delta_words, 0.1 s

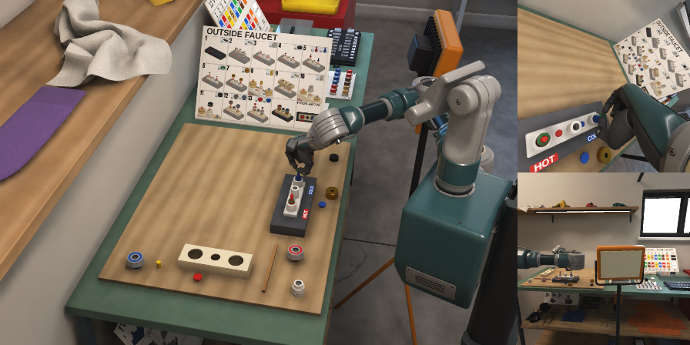R 105 1048 1390, 1 100 1, -54 0 84, 2, tips 18 33 107, 18 57 108, 7 43 72, -10 41 64, -22 39 58. Base. Camera 1152, 0 60 80, 100 0 0

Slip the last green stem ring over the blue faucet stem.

R down 2 tipaway 0 close 1t500500500i500499499m500500500r500500500l500500501 B500500500
